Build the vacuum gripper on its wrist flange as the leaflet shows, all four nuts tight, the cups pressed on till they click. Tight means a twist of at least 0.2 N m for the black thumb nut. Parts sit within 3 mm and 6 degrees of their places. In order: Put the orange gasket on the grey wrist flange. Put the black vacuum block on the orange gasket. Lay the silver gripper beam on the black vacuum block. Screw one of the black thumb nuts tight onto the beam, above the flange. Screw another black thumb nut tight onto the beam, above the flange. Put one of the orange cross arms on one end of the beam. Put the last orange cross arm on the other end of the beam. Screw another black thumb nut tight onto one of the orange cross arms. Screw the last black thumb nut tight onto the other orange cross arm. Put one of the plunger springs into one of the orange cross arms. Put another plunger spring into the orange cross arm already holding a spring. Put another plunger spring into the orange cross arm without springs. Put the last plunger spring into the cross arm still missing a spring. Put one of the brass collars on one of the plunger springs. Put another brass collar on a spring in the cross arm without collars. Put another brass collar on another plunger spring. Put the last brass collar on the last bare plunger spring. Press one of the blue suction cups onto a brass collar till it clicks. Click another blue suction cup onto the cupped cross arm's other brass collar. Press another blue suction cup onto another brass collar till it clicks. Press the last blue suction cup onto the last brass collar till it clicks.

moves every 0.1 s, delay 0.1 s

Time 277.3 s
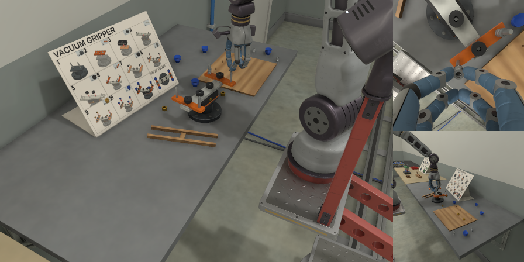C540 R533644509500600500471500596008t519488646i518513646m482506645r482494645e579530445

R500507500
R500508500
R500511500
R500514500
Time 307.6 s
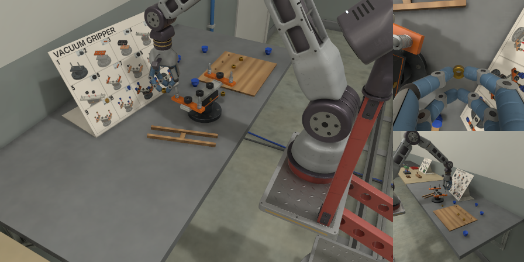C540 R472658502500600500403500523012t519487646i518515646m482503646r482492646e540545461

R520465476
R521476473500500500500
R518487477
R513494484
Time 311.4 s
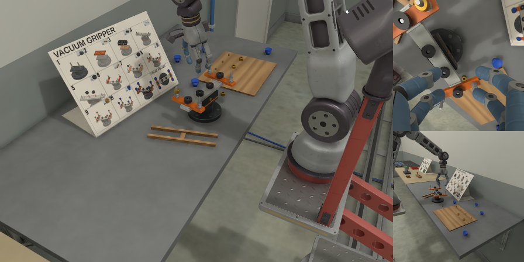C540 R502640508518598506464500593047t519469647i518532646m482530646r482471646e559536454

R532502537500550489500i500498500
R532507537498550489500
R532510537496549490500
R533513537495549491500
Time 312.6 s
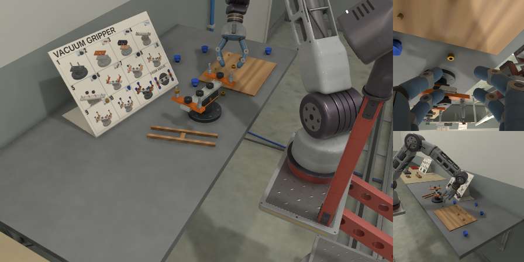C540 R530659536486580441597500477044t519470647i518530646m482530646r482470646e565556499

R491524482499511501500
R494513490
R498504496
hold
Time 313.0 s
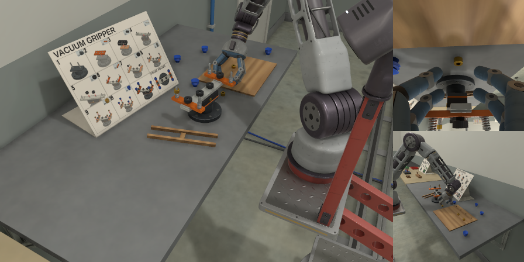C540 R526669528470577443588500452044t519470647i518530646m482530646r482470646e567556499

hold
R498506496t500502500i500498500m500499500r500501500
R495512492t500505500i500495500m500495500r500504500
R494514490t500505500
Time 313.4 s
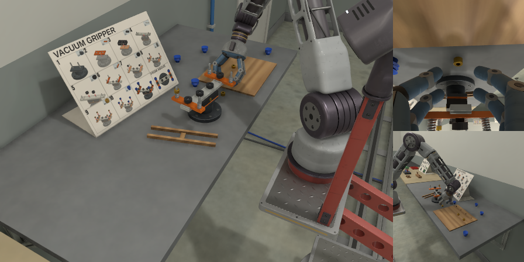C540 R526670528470577444588500452044t519470647i518530646m482530646r482470646e567556499

R494513490t500505500i500495500m500495500r500504500
R495511491t500505500i500495500m500495500r500504500
R496510493t500505500i500495500m500495500r500504500
R497507495t500505500i500495500m500495500r500504500
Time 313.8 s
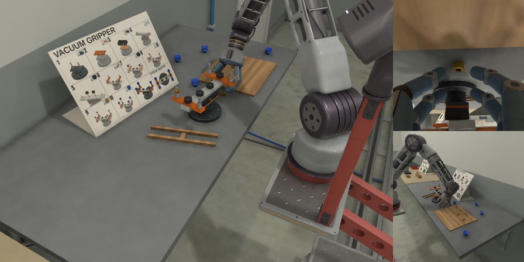C540 R523676523470577444588500453031t519477647i518524646m482524646r482475646e564557500

R498505497t500505500i500495500m500495500r500504500
R499502498t500505500i500495500m500495500r500504500
Rt500505500i500495500m500495500r500504500
Rt500505500i500495500m500495500r500504500
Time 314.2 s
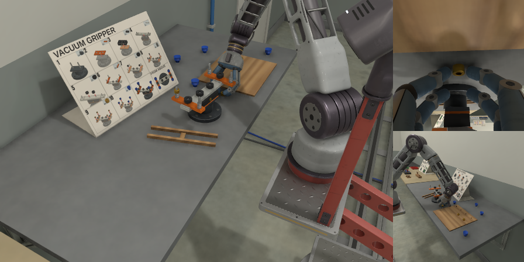C540 R522678522470577444588500453019t519483647i518518646m482519646r482479646e563558500

Rt500502500i500498500m500495500r500504500
Rt500499500i500500499m500495500r500504501
Ri500500499m500495500r500504500
Rm500495500r500504500
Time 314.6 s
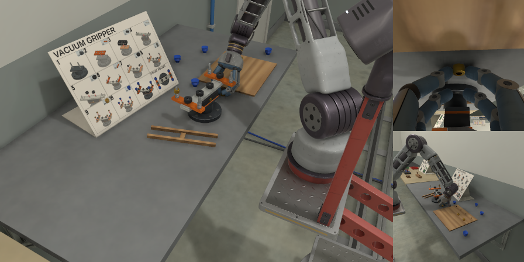C540 R522678522470577444588500453016t519485647i518517647m482513646r482484646e563558500

Rm500495500r500505500
Rm500495500r500505500
Rm500495500r500505500
Rr500505500
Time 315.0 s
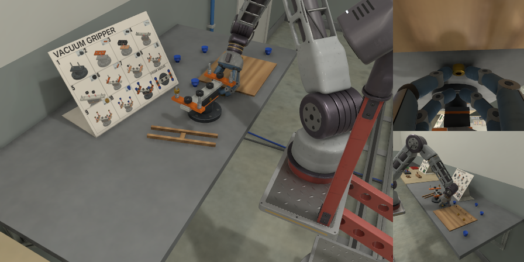C540 R522678522470577444588500453017t519484647i518517646m482507647r482489647e563558500

Rr500505500
Rt500502499r500501499
Rt500506498i500494498m500493497r500506497
R500498500t500509497i500489496m500488494r500511495
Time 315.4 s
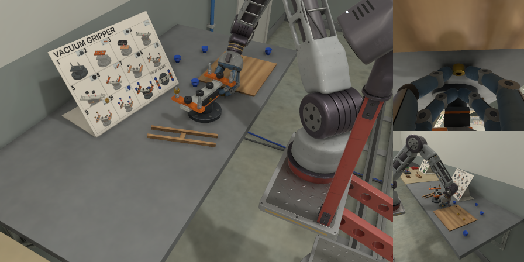C540 R522678522470577444588500453017t519484647i518517646m482506647r482492647e563558500

R501496500t500510497i500486495m500485493r500514494
R502494503t500508497r500513494
R503491506t500508497
R505487510r500513494
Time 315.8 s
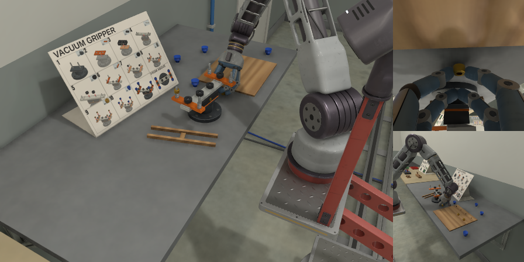C540 R523677522470577444588500453012t519487646i518516646m482504646r482493646e564557500

R506485512
R506486511499500500500
R505488508
R503494504
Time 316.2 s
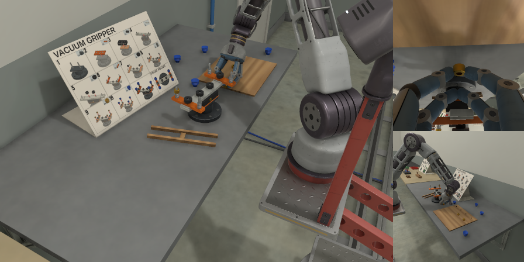C540 R525671526470577443588500453012t519487646i518516646m482504647r482493646e566556499

hold
hold
hold
R499491500
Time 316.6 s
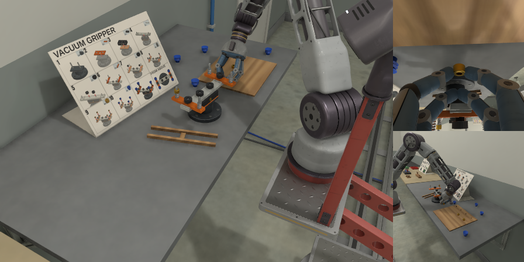C540 R526669527470576443588500453012t519487646i518516646m482504647r482493646e567556499

R498481500
R495469498
R491461496
R486454494
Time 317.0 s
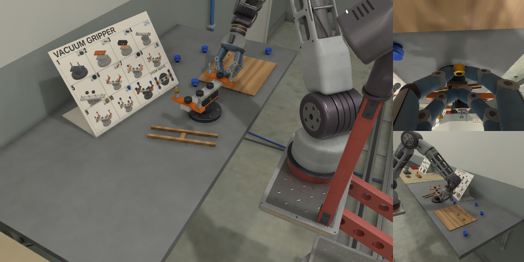C540 R524660527470577443588500453012t519487646i518516646m482504647r482493646e567553495

R481454493
R475461490
R471471489
R474484490
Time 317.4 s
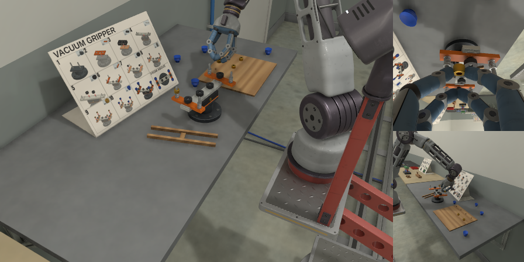C540 R515642523470577443588500453012t519487646i518516646m482504647r482493646e567546485

R480493492
R489498496500500501500
hold
hold
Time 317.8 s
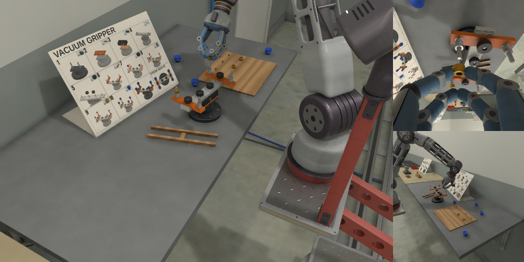C540 R508639520470577443588500453012t519487646i518516646m482504647r482493646e564545482

R500501500
hold
hold
R501503500
R501507499
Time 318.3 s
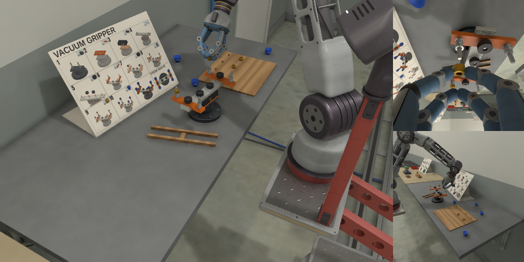C540 R508639520469576443588500453012t519487646i518516646m482504647r482493646e564545482

R500508499
R500506500
R500506500
R500506500
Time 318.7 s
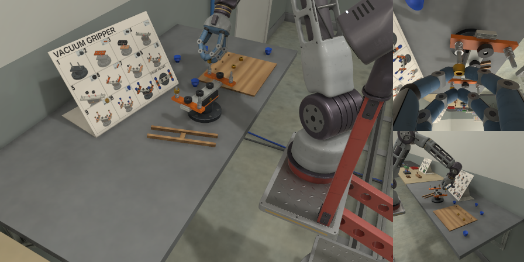C540 R508642520469576443588500453012t519487646i518516646m482504647r482493646e564546483

R500507500
R500508500
R500508500
R500508500
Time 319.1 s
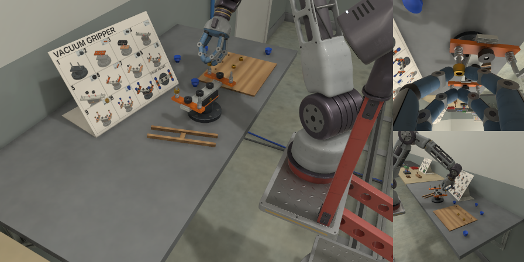C540 R508645520469576443588500453012t519487646i518516646m482504647r482493646e563547485

R500506500
R500505500
hold
hold
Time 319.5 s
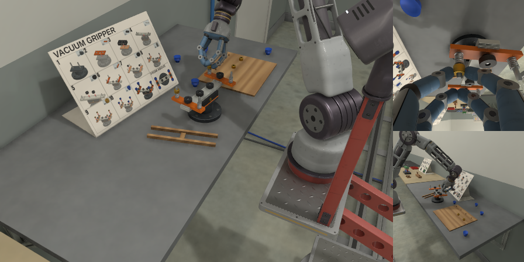C540 R508648520469576443588500453012t519487646i518516646m482504647r482493646e563547486

hold
R500500501500499500500t500504498i500493498m500493497r500507497
Rt500501500i500499500m500499500r500501500
Rt500499500i500501500m500501500r500499500
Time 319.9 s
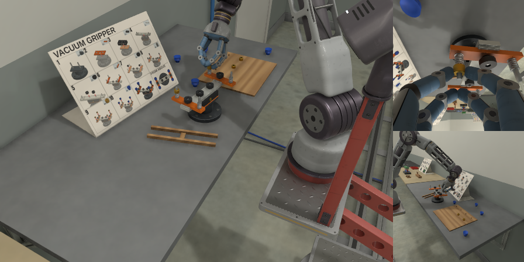C540 R508648520470576443589500454013t519487646i518516646m482504647r482492646e562548486

R500500500500501500500t500499500
R500499500i500501499m500501499r500499499
R501497501t500499500
R504495507503499498500t500495500i500505500m500505500r500495500
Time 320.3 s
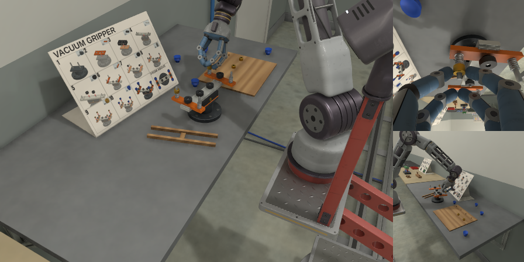C540 R508648520469576443588500453016t519486646i518518646m482506647r482491646e563548486

R509496515506497497500t500491500i500509500m500511500r500488500
R516504527511495495500t500489500i500512501m500518500r500485501
R523516538515494493500t500489500i500512500m500519500r500485500
R527521545518493492500t500491500i500510500m500515500r500489500
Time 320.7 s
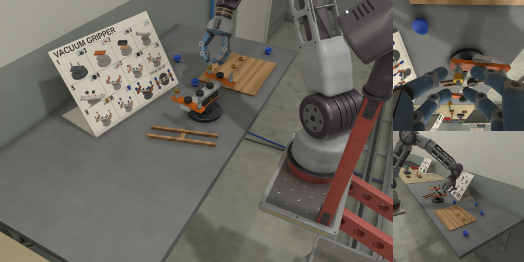C540 R514649529476584451590501457035t519476647i518527646m482518646r482479647e563547486

R528523548519493491500t500495500i500505500r500493500
R529523548520492492500t500499500
R529524547520492492500i500499500
R528523546520492493500i500498500
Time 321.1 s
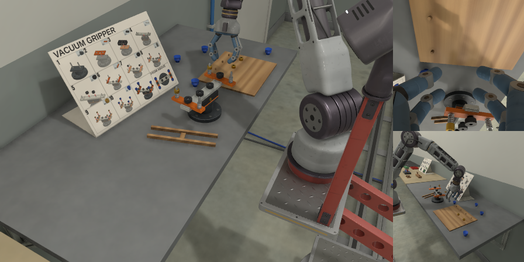C540 R526658550490596474595501468048t519469647i518534646m482529647r482471647e564550491

R525522543519493494500i500497500
R520517533515495496500i500497500
R514512522511496497500
R508506512
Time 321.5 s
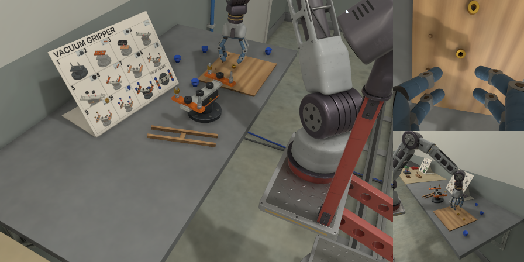C540 R535667566499600496597500476045t519470647i518531646m482530647r482470647e565553495

hold
hold
hold
R500507500t500502500i500499500m500498500r500502500
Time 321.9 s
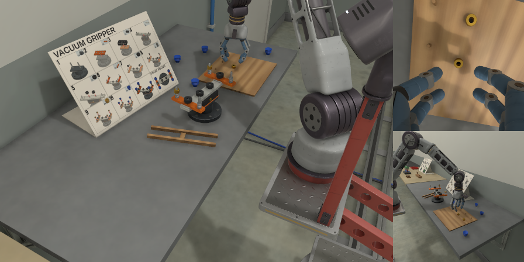C540 R537668568500600499597500477044t519470647i518530646m482530647r482470647e565553495

R500515500t500505500i500495500m500495500r500505500
R500519499
R500517499t500505500m500495500r500505500
R500515500t500505500i500496500m500495500r500505500
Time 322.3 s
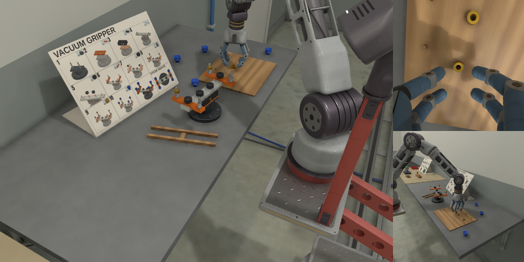C540 R537674568500600499597500477036t519474647i518526646m482526647r482474647e565555497

R500513500t500505500i500496500m500495500r500505500
R500510500t500505500i500496500m500495500r500505500
R500506500t500505500i500496500m500495500r500505500
Rt500505500i500496500m500495500r500505500
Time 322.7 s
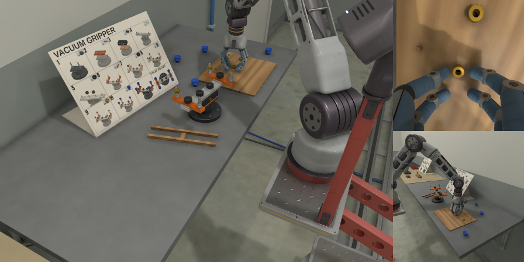C540 R537679568500600499597500477026t519481647i518522646m482520647r482480647e564557499

Rt500505500i500496500m500495500r500505500
R500500500t500505500i500496500m500495500r500505500
Rt500505500i500496500m500495500r500505500
Rt500505500i500496500m500495500r500505500
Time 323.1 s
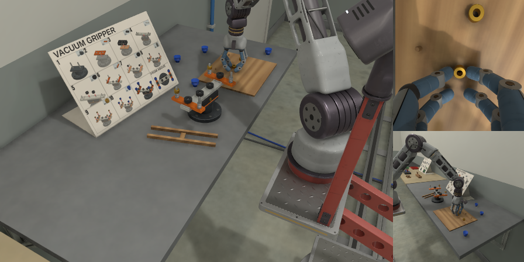C540 R537679568500600500597500477015t519487647i518518646m482514647r482486647e564557500

Rt500499500i500501500m500495500r500505500
Rt500499500m500495500r500505500
Rm500495500r500505500
Rm500495500r500505500
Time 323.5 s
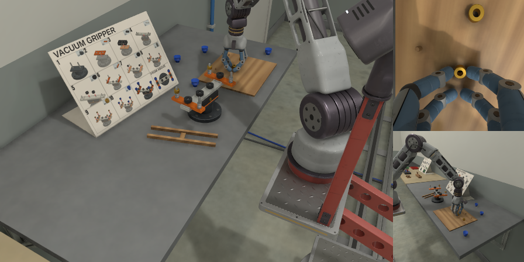C540 R537679568500600500597500477016t519487647i518519647m482509647r482491647e564557500

Rt500504498i500495498m500497498r500504498
Rt500508497i500490497m500492496r500508496
Rt500501500i500500501m500497500r500503500
Rt500503499i500497499m500495498r500505498
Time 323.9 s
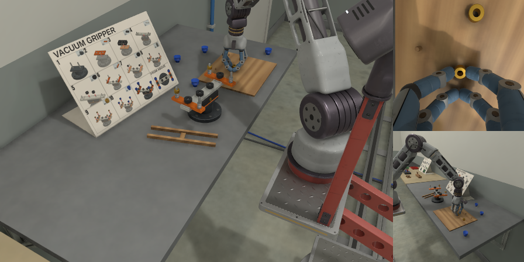C540 R537679568500600499597500477013t519488646i518517646m482506646r482494646e564557500

Rt500506498i500491497m500490496r500510496
R500499500t500509496i500486495m500486493r500515493
R500496500i500487495r500514493
R500492500m500486493r500514493
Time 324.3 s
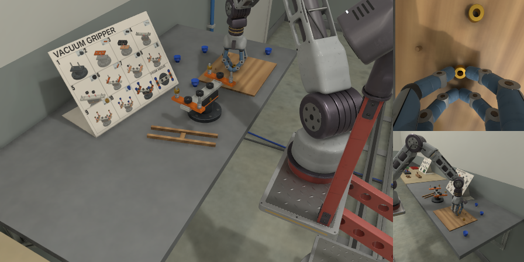C540 R537679568500600499597500477012t519489646i518517646m482506646r482495647e564557500

R500488500
R500484500
R500480500
R500481500
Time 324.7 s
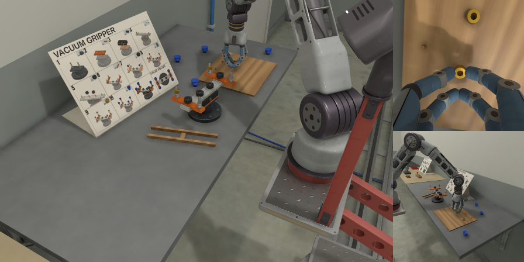C540 R537674568500600500597500477012t519489646i518517646m482506646r482495646e564555497

R500485500
R500492500
hold
hold
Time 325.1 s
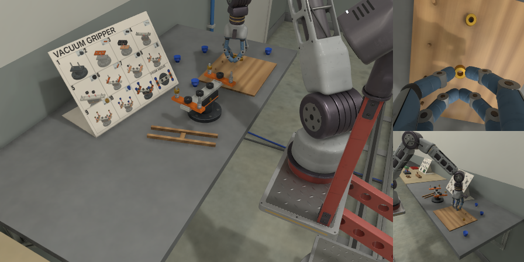C540 R537668568500600500597500477012t519489646i518517646m482506646r482495646e565553495

hold
R499494493
R497487483
R495477471
R494472462
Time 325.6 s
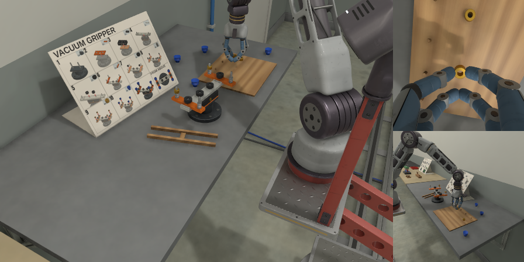C540 R537666566500600500597500477012t519489646i518517646m482506646r482495646e566551492

R493468454
R492470449
R491473446
R491477445
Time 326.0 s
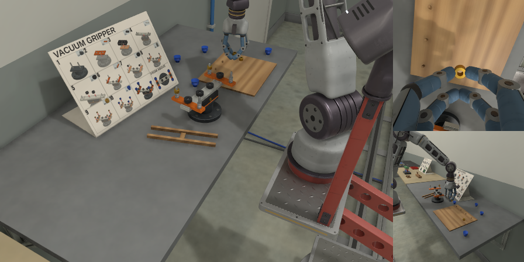C540 R533653546500600500597501477012t519489646i518517646m482506646r482495646e569540474

R491481444
R491485443
R491489444
R491493448
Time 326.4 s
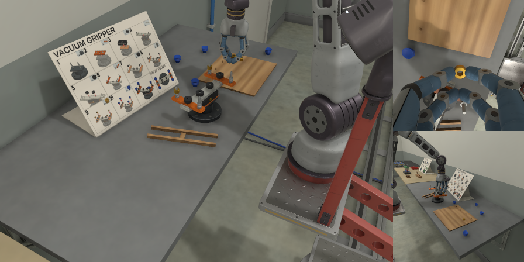C540 R530645526500600500597500477012t519489646i518517646m482506646r482495646e574533455

R493497459
R495499472
R498499486
R499500495
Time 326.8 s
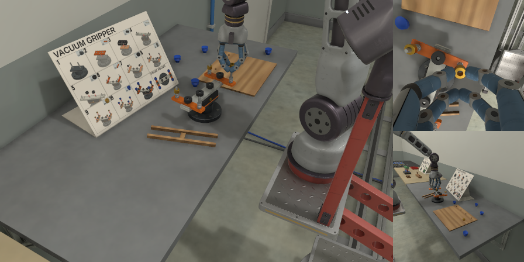C540 R527642506500600500597500477012t519489646i518517646m482506646r482495646e579530443

hold
hold
R500503500
R499506500
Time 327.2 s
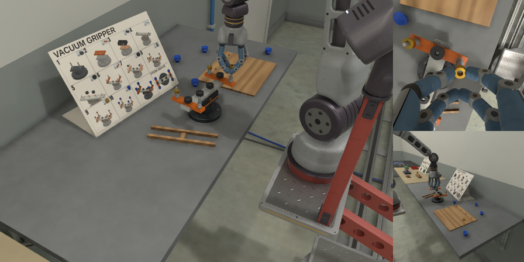C540 R527642504500600500597500477012t519489646i518517646m482506646r482495646e579530443

R499507500
R500506500
R500506500
R500506500
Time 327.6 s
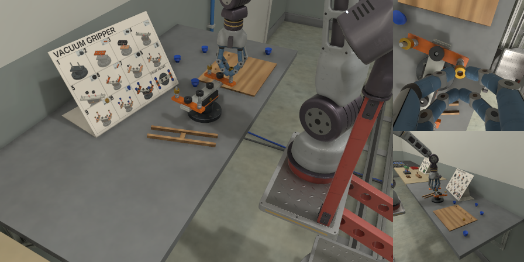C540 R527645504500600499597500477012t519489646i518517646m482506646r482495646e578530444

R500507500
R500507500
R500508500
R500508500
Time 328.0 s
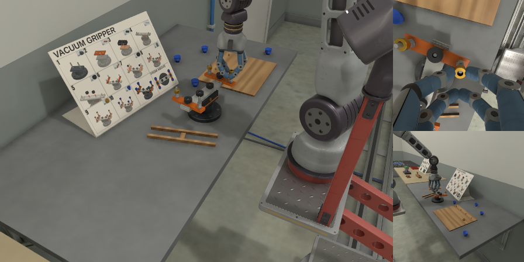C540 R527648504500600499597500477012t519489646i518517646m482506646r482495646e577530446

R500507500
R500505500
hold
hold
